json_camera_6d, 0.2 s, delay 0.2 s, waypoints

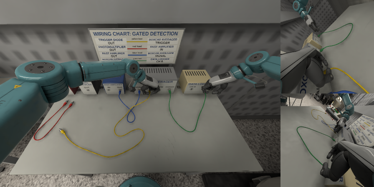R 376 0 582, 1 65 76, -99 -12 10, 8, tips 18 31 107, 18 63 108, 7 43 74. L 57 3 615, -1 61 79, -99 13 -11, 3, tips 17 -34 107, 18 -60 108, 6 -45 70. Base. Head 0 49. Camera 516, 0 -65 -76
{"right": {"position": [0.376, 0.000, 0.582], "rotation": [-0.156, 0.753, -0.640, -0.988, -0.115, 0.105], "gripper": 0.008, "thumb": [0.018, 0.031, 0.107], "index": [0.018, 0.063, 0.108], "middle": [0.007, 0.043, 0.074]}, "left": {"position": [0.057, 0.003, 0.615], "rotation": [0.164, 0.784, -0.599, -0.986, 0.125, -0.107], "gripper": 0.003, "thumb": [0.017, -0.034, 0.107], "index": [0.018, -0.060, 0.108], "middle": [0.006, -0.045, 0.070]}, "base": [0.000, 0.000, 0.000], "head": [0.000, 0.860]}

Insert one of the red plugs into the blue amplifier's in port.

{"right": {"position": [0.376, 0.000, 0.583], "rotation": [-0.152, 0.754, -0.639, -0.988, -0.114, 0.101], "gripper": 0.009, "thumb": [0.017, 0.031, 0.106], "index": [0.018, 0.063, 0.108], "middle": [0.007, 0.043, 0.074]}, "left": {"position": [0.028, 0.012, 0.571], "rotation": [0.149, 0.786, -0.600, -0.989, 0.114, -0.097], "gripper": 0.008, "thumb": [0.017, -0.031, 0.106], "index": [0.018, -0.063, 0.107], "middle": [0.006, -0.044, 0.074]}, "base": [0.000, 0.000, 0.000], "head": [0.004, 0.861]}
